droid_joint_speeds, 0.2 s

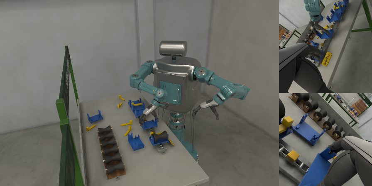R joints 95 -6 -95 77 54 -102 117, 530 41 82, 2 1 -100, 81 -59 1, 96, tips 15 -16 121, 21 109 123, 4 100 126. L joints 55 75 -26 94 112 -91 -52, 437 400 191, 0 0 -100, -34 94 0, 96, tips 15 22 118, 21 -115 119, 5 -115 120. Torso joints 279. Base. Camera 1491 703 849, -72 -55 -42, -59 81 -5

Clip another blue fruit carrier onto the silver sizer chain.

[-0.09, 0.04, -0.05, 0.05, -0.06, 0.04, 0.05, 0.05, -0.003, 0.035, 0.006, -0.002, -0.026, 0.004, 0.000, -0.021, 0.003, 0.02, -0.02, -0.01, -0.01, -0.02, -0.01, 0.01, 0.00, 0.000, 0.000, 0.000, 0.000, 0.000, 0.000, 0.000, 0.000, 0.000, -0.001, 0.000, 0.000, 0.00]
